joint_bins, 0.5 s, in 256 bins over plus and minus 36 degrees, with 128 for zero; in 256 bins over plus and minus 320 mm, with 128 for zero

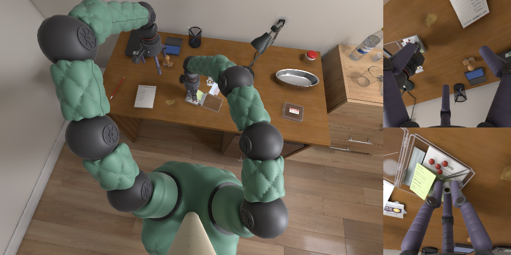R joints -21 71 17 55 -26 47 -10, 595 105 31, 0 0 -100, -77 63 0, 17. L joints 5 30 11 83 -24 56 8, 586 269 257, 0 0 -100, 0 100 0, 102. Torso joints 252. Camera 33 12 947, 36 6 -93, 16 -99 0

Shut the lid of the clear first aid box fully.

128 129 128 127 128 128 128 79 128 128 128 128 128 128 128 255 128
